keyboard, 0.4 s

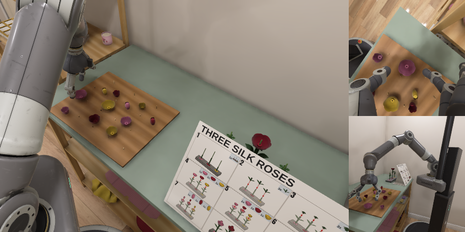R -384 679 779, -21 98 4, 9 -2 100, 82, tips 0 -54 176, 30 125 156, 0 51 178, -30 123 159. Camera 764, 2 74 67, 100 -3 0

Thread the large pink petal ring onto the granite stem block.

> f23 w1 x10 thumb 0 5 0 middle 0 -5 0
